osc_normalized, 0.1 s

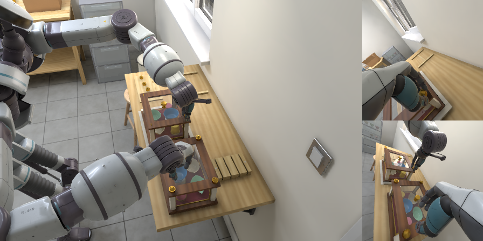R 626 -460 236, 0 -1 -100, 71 71 0, 42, tips 21 27 153, 34 89 155, 9 89 154. L 751 -121 175, -1 1 -100, -23 -97 -1, 14, tips 22 -41 153, 34 -75 155, 8 -75 154. Base. Camera 474 -1040 1067, 19 69 -70, 97 -25 1

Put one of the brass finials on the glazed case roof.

[0.000, 0.000, 0.000, 0.000, 0.000, 0.000, 0.28, 0.000, 0.000, 0.000, 0.000, 0.000, 0.000, 0.000, 0.000, 0.000, 0.000, 0.003, -0.005, -0.008, -0.006, -0.025, 1.00, 0.000, 0.000, 0.000, 0.000, 0.000, 0.000, 0.000, 0.000, 0.000, 0.000, 0.000, 0.000]
